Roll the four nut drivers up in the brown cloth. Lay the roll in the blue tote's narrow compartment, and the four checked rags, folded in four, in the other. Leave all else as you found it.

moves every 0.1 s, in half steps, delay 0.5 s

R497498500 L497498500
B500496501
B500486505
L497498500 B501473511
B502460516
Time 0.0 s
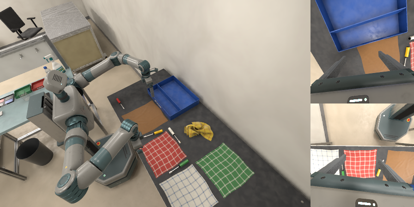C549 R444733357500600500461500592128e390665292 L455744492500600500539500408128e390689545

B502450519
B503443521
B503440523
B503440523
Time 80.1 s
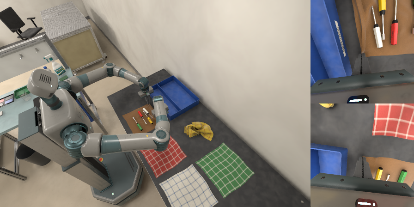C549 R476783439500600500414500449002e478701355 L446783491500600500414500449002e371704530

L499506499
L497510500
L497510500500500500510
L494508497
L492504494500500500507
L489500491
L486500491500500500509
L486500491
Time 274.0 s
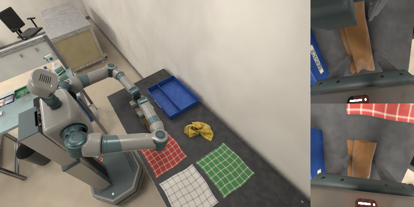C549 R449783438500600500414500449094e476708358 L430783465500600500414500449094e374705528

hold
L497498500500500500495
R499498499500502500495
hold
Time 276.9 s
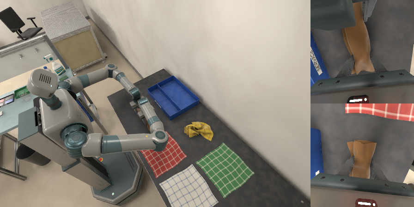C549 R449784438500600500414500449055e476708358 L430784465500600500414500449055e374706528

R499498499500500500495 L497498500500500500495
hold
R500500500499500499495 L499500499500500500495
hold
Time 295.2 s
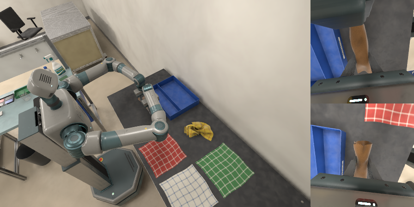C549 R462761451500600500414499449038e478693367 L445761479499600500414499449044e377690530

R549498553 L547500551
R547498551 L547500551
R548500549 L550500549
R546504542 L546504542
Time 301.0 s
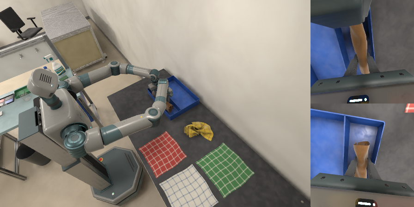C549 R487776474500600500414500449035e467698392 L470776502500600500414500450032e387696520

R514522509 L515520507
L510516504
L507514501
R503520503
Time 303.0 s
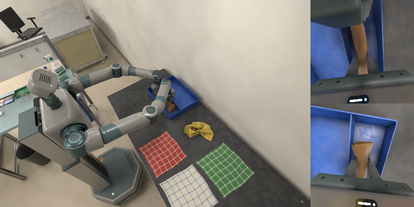C549 R492781477500600500414500449037e463699397 L475780505501600500414501449025e390698516

hold
hold
hold
hold
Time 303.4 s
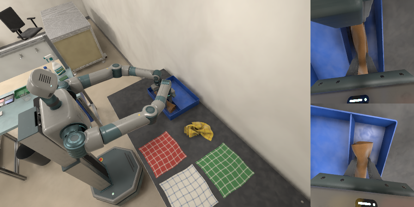C549 R492781477499600500414500449037e463700398 L475780505501600500414501449025e391698516

hold
L499496499500500500500
hold
hold
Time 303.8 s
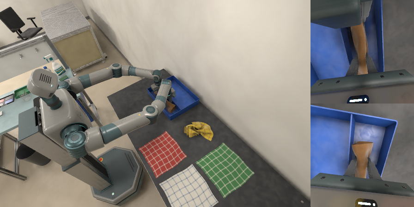C549 R492781477499600500414499449037e463699397 L475780505501600500414501449025e390698516

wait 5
R496500499501500499510 L496500496499500501510
R496500499500502497507 L493502496499502504509
hold
hold
R500496497501500499500 L497500497
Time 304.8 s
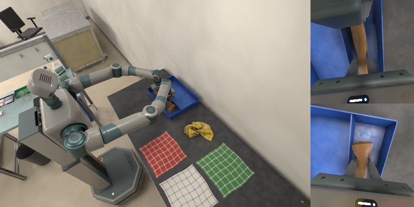C549 R492781477499600500414500449037e463699397 L475779505501600500414501449025e390698516

hold
hold
hold
hold
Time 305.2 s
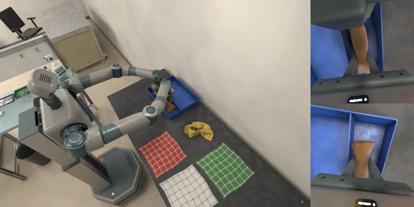C549 R491781477501600500414500450044e463700397 L474780505499600500414499450034e391698516

hold
hold
hold
R497498497
hold
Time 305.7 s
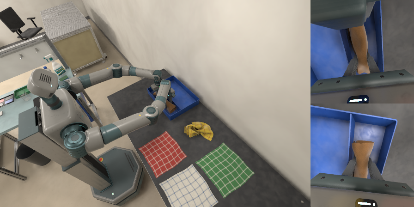C549 R492781477501600500414501450044e464700397 L474780505499600500414499450034e391698516

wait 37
R499498499500500500504 L497498497500500500505
hold
hold
hold
R497498497500500500504 L499496499500500500506
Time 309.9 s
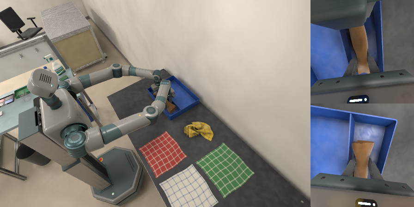C549 R492781477501600500414501449044e464700397 L474780505499600500414499450034e391698516

hold
R499498496500500500504 L499496499500500500505
R496498496
R496498496500500500504 L499498499500500500506
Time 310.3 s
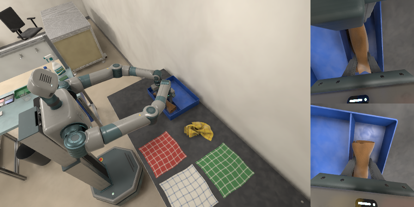C549 R492781477501600500414501449048e463700397 L474780505499600500414499450039e391698516

hold
R494498494500500500505 L497498497500500500505
L496498496
R493496493500500500504 L493498496501500499506
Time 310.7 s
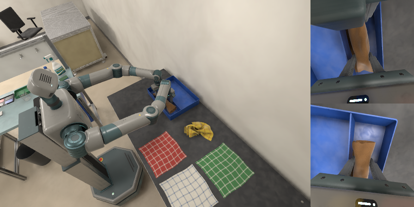C549 R491781477501600500414501449056e463700397 L474780505499600499414499450050e391698516

R492496494 L493498496
R492498494500500500504 L492498494500500500505
R493498496 L492498494
R493498496 L492498494
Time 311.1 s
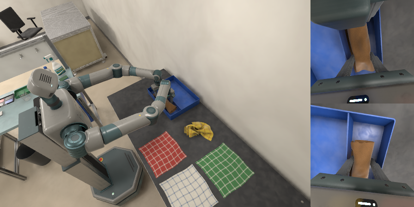C549 R491781477501600500414501449064e464700396 L474780505499600499414499450061e391698516

L493498496
hold
R497494497 L496494499
R497490497 L499490499
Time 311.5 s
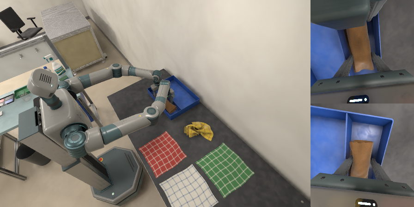C549 R490781476501600500414501449072e464700395 L473780504499600500414499450072e390698516

R497486497 L499486499
R497482497 L499482499
R499480496 L497478497
R499478496 L499476499
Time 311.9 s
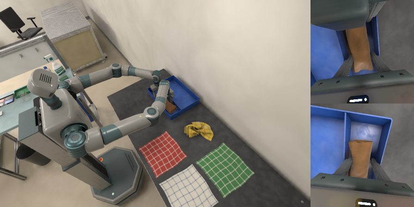C549 R490781476501600500414501449073e465700395 L473780504499600499414499450072e389698517

R500474497 L499474499
R499472499 L499472499
R499466499 L499468499
R497462497 L497466497
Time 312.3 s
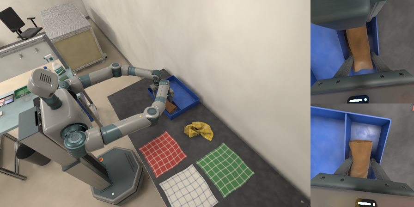C549 R489779476501600500414501449073e465699394 L473778504499600499414499450072e389697518

R497458497 L497464497
R497460497 L497466497
R496466499 L499470499
R499474499 L499476499
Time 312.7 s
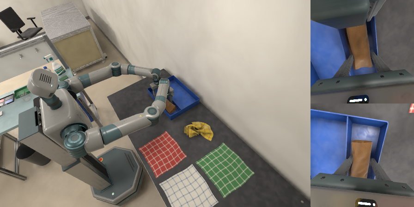C549 R490775476501600500414501449072e466697394 L473774504499600499414499450072e389695518

R499484499
L499492499
R497496497
hold
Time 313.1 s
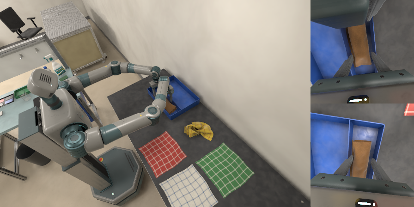C549 R490769476501600500414501449072e467694393 L472768504499600499414499450072e389692519

hold
hold
hold
hold
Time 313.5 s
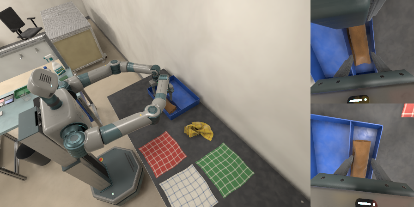C549 R489766476501600500414501449072e467693393 L473766504499600499414499450072e389692519

R499498496
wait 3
R485494484500498500497 L483492486500498500497
R471488470e516500465 L465488473
R450482446500496500494e530498440 L438482451500496500494e469494531
R434478430500496500487e533500425 L419478437500494500487
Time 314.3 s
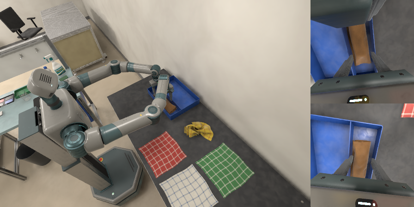C549 R490766476501600500414501449072e468693393 L473766504499600499414499450072e389692519

R423482418500494500500e534500417 L406478427500494500500
R420486416501494501497e529504418 L402482422500494500497
R419492414500492503500e524508421 L401490421500494503500
R420496416500492503497 L401496421500492503500
R419502414497492503500 L399502422
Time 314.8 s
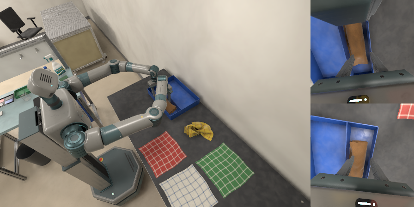C549 R484764470501600500415501448056e472692383 L466765499500600500414499448056e384691525

R420506416499494501500 L399504422499494501495
R419508414499494501500 L399506422499494501500
R419512414499494501496 L402510422499492501500
R419516414497494503500 L402514422497492503500
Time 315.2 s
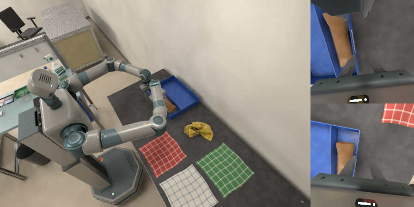C549 R471762456502600501417502445050e477693369 L450762486500600501416500445053e377691530

R420520416497492503497 L402518422497492503495
R422524417 L403522424499494501500e502530490
R420528418499492501500 L403526424500494503500
R422532420 L403530424500494503500
